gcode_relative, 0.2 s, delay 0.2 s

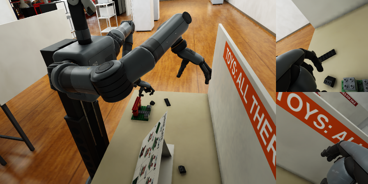R 537 51 1238, 0 0 -100, 100 0 0, 96, tips 17 -13 122, 29 106 123, 6 107 125, -18 107 121. L 190 359 871, -1 -1 -100, -77 -64 1, 26, tips 17 -17 107, 27 -75 109, 6 -43 75, -13 -40 66. Base. Camera 590 -631 1606, -36 76 -55, 92 37 -9

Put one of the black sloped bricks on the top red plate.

T2 G91 G1 X5.1 Y9.8 Z-18.5 A0.3 B0.2 C13.4 S25.3
